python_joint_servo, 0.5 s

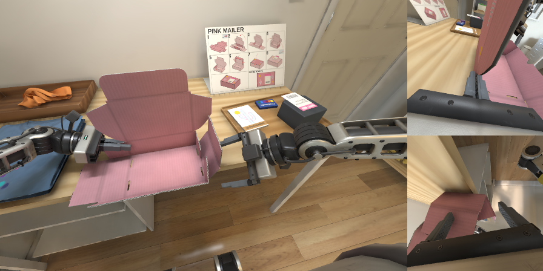R joints 91 76 -118 136 -106 19 -34, 342 -124 870, 32 72 -62, -93 10 -36, 102. L joints 63 51 -83 74 -26 62 -100, 486 151 851, 0 -94 -34, -100 0 1, 2. Torso joints 354. Base. Head -13 46. Camera 119 -18 1228, 68 -15 -72, -22 -98 0
right.servo_j([1.583, 1.333, -2.068, 2.382, -1.843, 0.337, -0.590])
right.gripper.move(0.102)
left.servo_j([1.092, 0.892, -1.443, 1.300, -0.462, 1.081, -1.747])
left.gripper.move(0.002)
torso.move(0.354)
base.move(0.000, 0.000, 0.000)
head.move(-0.219, 0.798)

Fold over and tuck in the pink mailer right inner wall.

right.servo_j([1.304, 1.182, -1.788, 2.413, -2.420, 0.459, 0.042])
right.gripper.move(0.092)
left.servo_j([1.092, 0.894, -1.443, 1.304, -0.463, 1.074, -1.750])
left.gripper.move(0.000)
